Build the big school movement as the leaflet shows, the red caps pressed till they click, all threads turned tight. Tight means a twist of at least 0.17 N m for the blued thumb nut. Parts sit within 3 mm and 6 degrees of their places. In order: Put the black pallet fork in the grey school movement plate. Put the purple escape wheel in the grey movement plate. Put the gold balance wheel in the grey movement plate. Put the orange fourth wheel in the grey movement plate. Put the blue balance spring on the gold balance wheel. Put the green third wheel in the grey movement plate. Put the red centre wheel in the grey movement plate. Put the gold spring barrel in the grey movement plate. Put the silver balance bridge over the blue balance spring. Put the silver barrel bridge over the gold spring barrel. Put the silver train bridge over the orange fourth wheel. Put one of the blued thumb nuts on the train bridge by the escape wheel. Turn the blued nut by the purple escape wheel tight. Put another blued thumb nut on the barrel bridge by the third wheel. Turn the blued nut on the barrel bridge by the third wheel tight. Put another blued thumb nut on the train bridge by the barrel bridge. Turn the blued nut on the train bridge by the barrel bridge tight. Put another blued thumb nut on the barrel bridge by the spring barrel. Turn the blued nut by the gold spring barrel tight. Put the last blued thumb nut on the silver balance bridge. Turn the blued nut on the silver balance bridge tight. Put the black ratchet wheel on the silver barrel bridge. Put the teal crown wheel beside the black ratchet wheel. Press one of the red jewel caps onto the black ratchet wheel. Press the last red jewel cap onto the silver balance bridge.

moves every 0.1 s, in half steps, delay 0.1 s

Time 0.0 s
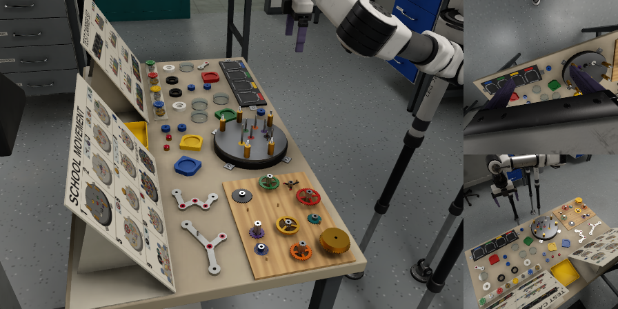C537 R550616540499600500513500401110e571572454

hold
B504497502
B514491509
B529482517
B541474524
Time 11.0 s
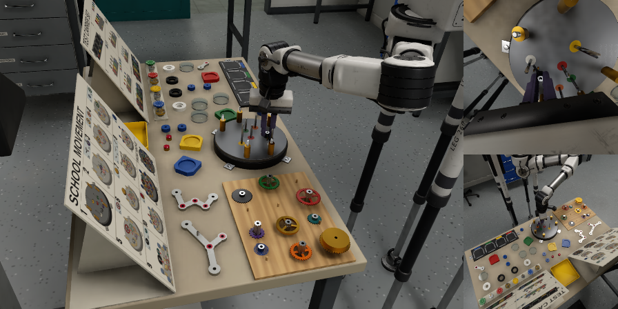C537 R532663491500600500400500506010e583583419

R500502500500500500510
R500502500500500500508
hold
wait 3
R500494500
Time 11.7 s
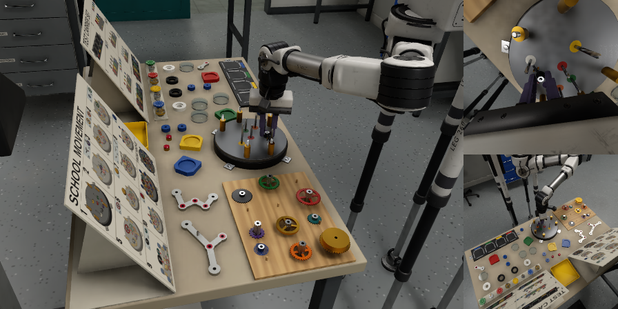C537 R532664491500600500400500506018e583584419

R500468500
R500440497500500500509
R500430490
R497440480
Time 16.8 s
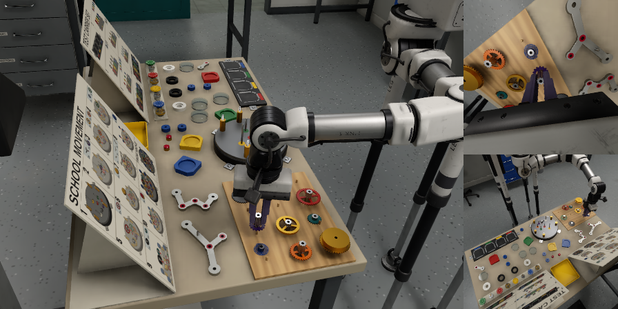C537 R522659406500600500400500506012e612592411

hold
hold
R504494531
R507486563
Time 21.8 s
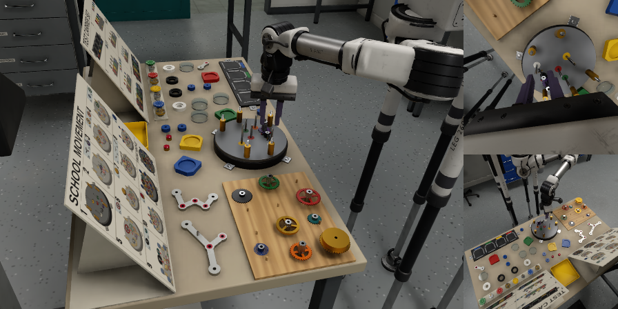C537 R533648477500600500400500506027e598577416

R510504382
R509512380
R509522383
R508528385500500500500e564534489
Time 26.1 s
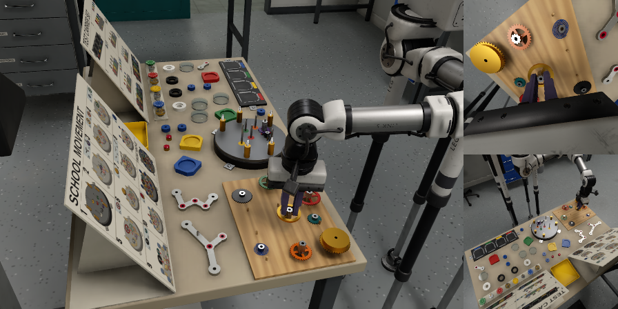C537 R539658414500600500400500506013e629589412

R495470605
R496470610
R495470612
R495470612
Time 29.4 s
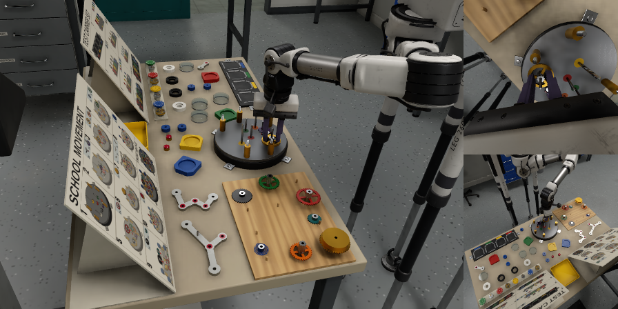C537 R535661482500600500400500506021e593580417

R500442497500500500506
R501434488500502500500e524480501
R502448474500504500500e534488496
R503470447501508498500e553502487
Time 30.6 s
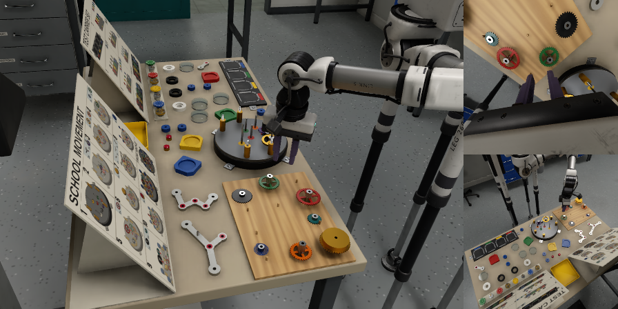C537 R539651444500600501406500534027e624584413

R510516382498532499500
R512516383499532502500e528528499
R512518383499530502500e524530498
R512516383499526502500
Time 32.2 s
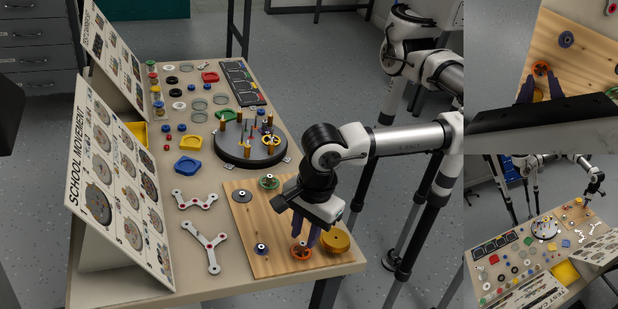C537 R545660393500600500427500569027e633594412

R500522500
R501514498
R500510500
R500510500
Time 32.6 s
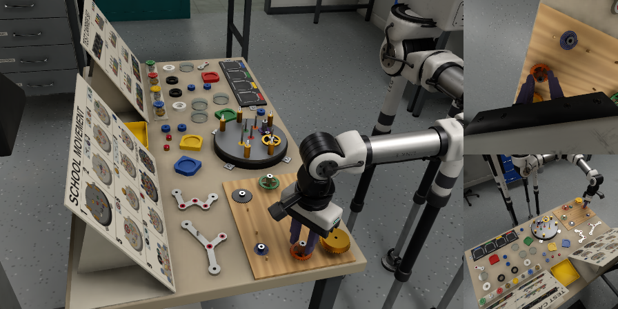C537 R545664393500600500427500569027e633596412

hold
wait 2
R500500500500500500473
hold
hold
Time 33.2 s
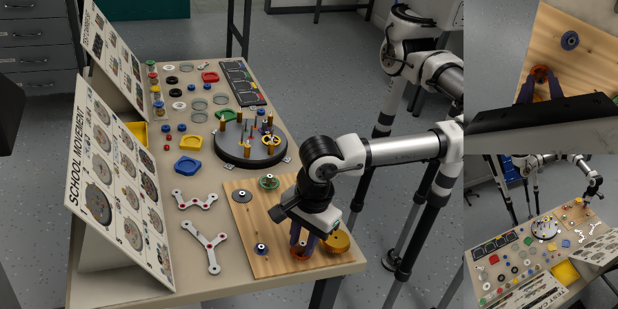C537 R545666393500600500427500569027e633597412

hold
hold
hold
hold
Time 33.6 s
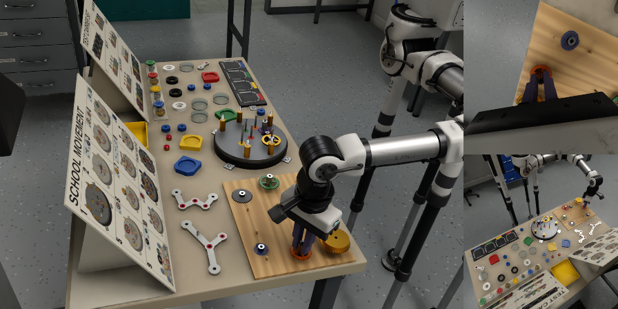C537 R545666393500600500427500569012e633597412

hold
R500494500
R500484500
R500470500
R500460500
R500462500
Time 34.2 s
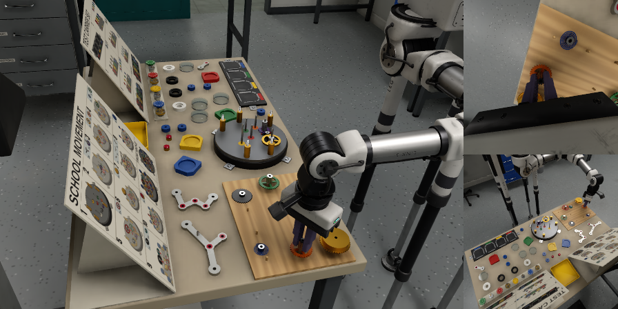C537 R545662393500600500427500569012e633595412

hold
hold
hold
hold
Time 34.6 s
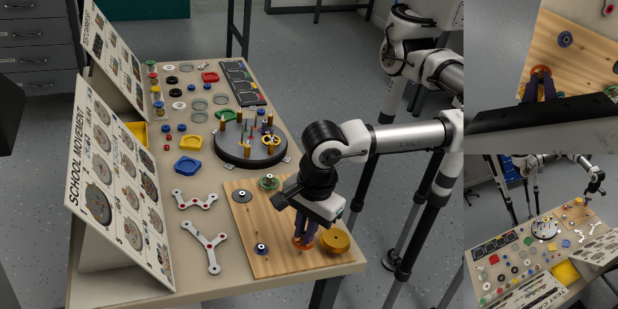C537 R545658393500600500427500569012e633593412

R494492534500504500500
R488486569500506500500
R482480599500510500500
R481478609500512500500e487488500
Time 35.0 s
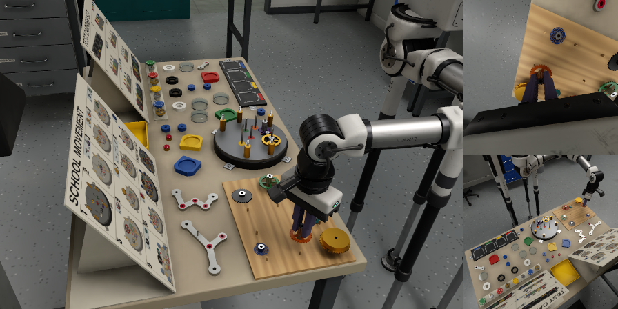C537 R544657399500600500429500570012e633592412

R482476615500514500500
R482476615501516498500
R479476615503516500500
R479478615503518500500
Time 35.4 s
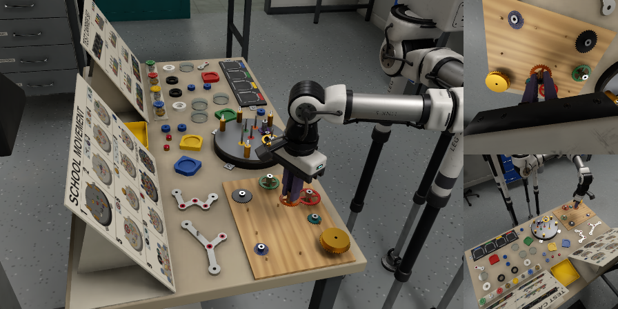C537 R539652424500600499437501578012e627588412

R481478617502518501500
R482476615500520500500
R481476614500520500500
R481478614501520498500
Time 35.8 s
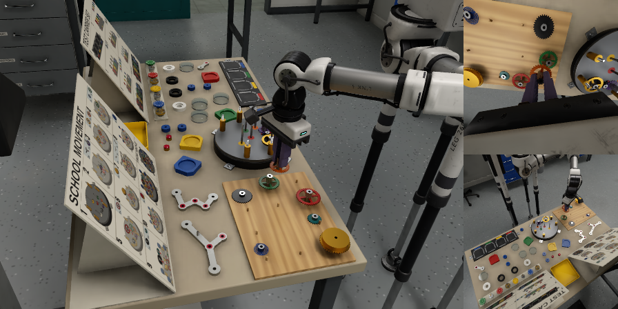C537 R535648444500600499446500584012e620585412

R481482614501518498500e418490508
R482484615500518500500
R481492617502518501500
R479500615502518501500
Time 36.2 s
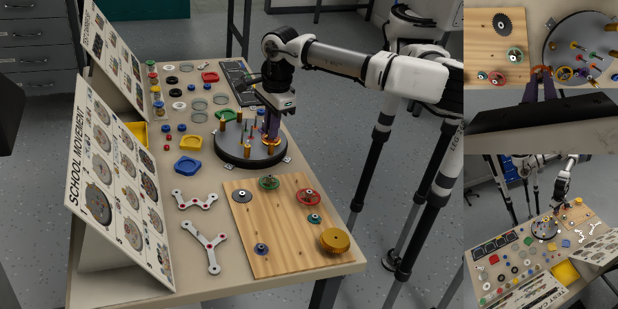C537 R530644470500600499459501591012e599581415

R481508614501516498500
R481512609500514500500
R484512596500510500500
R489512577502506501500
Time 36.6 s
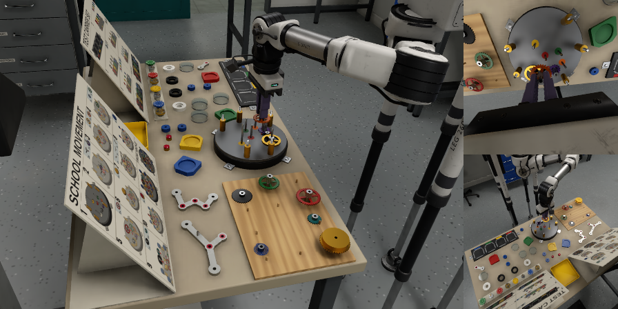C537 R527645490500600499468501595012e583579420

R491514551502504501500
R495516529
R497518513
R499518504
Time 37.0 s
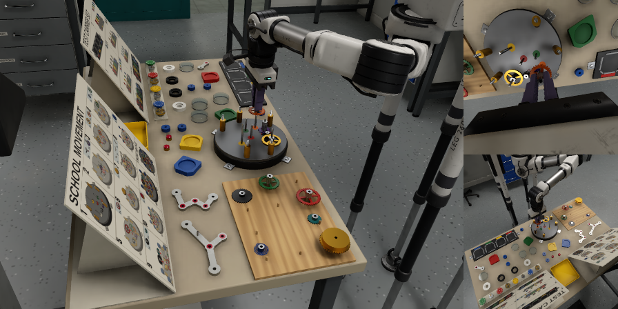C537 R524648501500600500471500596012e572579426

R499522502
R500528500
R500532500
R500532500
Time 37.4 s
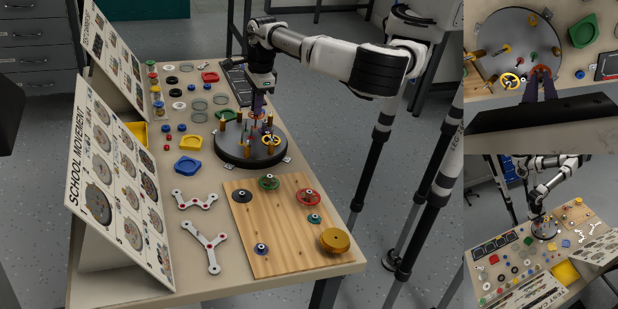C537 R524653502500600500471500596012e571581426

R500532500
R500530500
R500522500
R500512500
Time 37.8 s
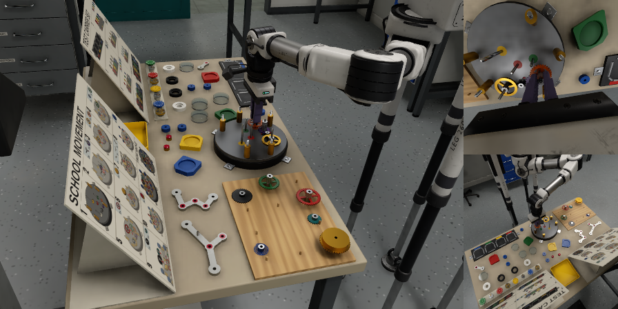C537 R524660502500600500471500596012e570585426

hold
hold
R500502500500500500510
R500502500500500500508
hold
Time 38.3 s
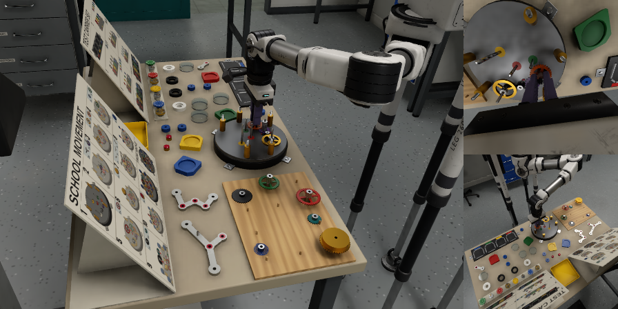C537 R524660502499600500471500596012e570585426

hold
R500486500
R500458497
R499446484500502500506
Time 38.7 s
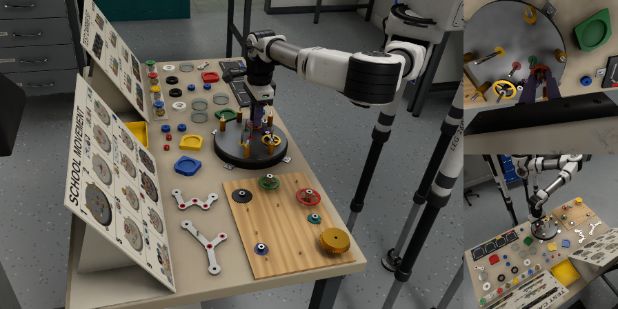C537 R524659502499600500471500596020e570583426

R500454467500504500500e535486484
R499472439501506498500e553502470
R497482409501510498500e573508460
R498488388500514500500e589510457
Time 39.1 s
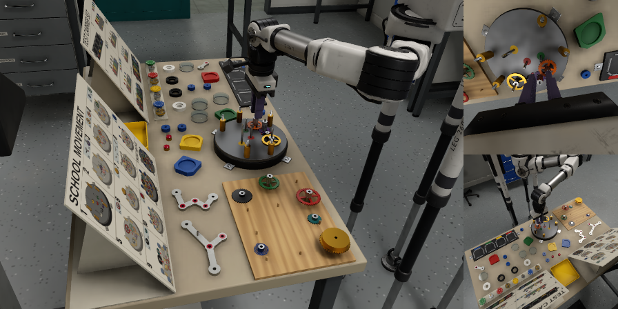C537 R524651494500600500474500597025e581582421

R499490380500518500500e589512463
R497492379500520500500e584514469
R497498379500522500500e577516476
R497508379499524502500e567520481
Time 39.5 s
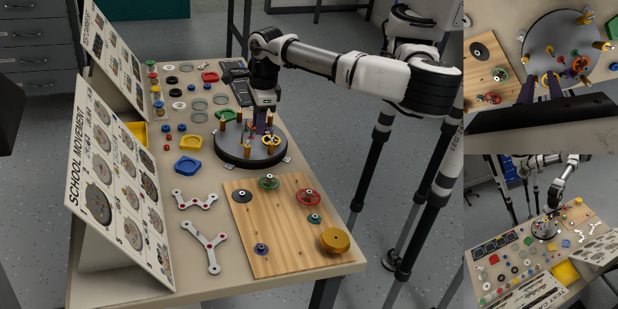C537 R524649473500600501485499599026e594584415

R497518379497524500500e561524484
R497524382499524502500
R497526382500524500500
R497526382500524500500
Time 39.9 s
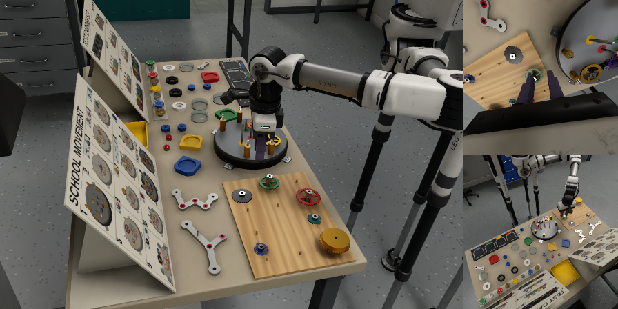C537 R524651449500600500501500600026e607589412

R497526382497524500500
R497528382497522500500
R497528382499522502500
R497528382500520500500
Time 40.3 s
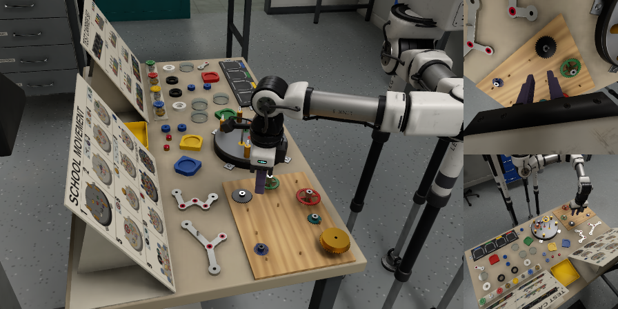C537 R524657425500600500517500599026e613594411

R499528383499518502500
R498524395497514500500
R497522415497510500500
R497514445
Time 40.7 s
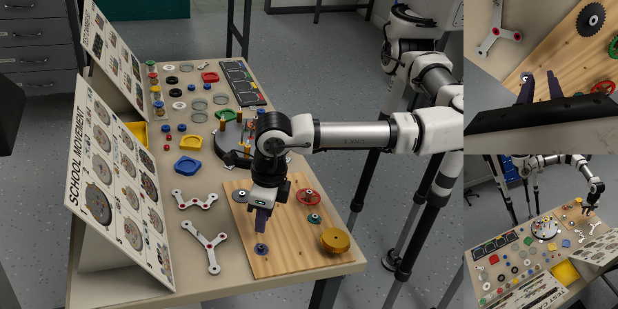C537 R525663400500600500530500595026e614598410

R498508473
hold
hold
hold
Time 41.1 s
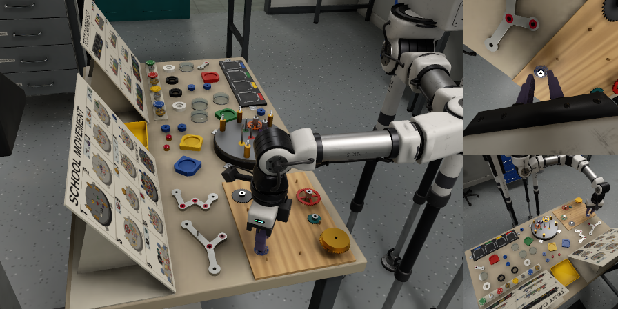C537 R524664395500600500531500595026e613599410

R497508500
R497518500
R497524500
R500522500
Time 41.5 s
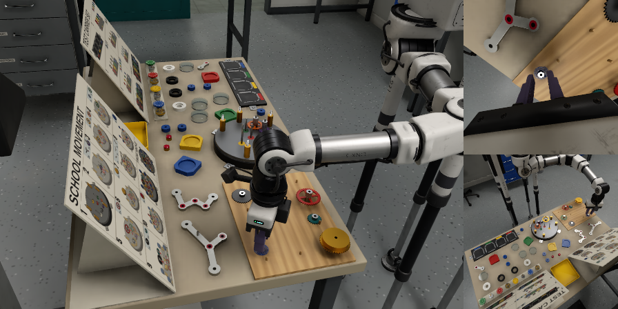C537 R524666395500600500531500595026e613600410

R501516498
R501510498
R500504500
hold
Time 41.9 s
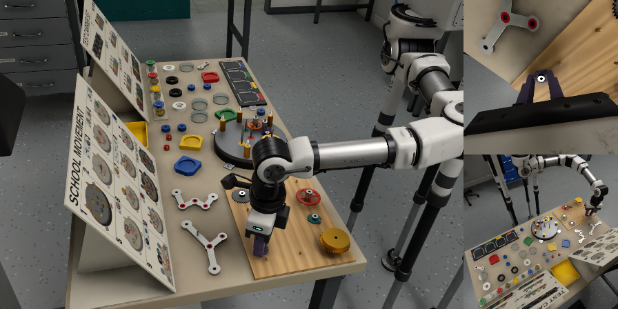C537 R524669395500600500531500595026e613602410

R500500500500502500474
hold
R500500500
hold
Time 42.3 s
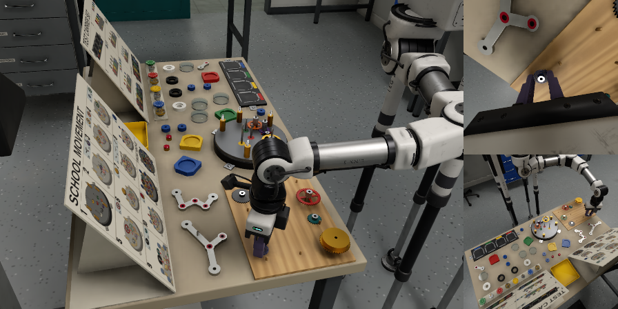C537 R524669395500600500532500595022e613602410

hold
hold
R500498500
R500490500
R500478500
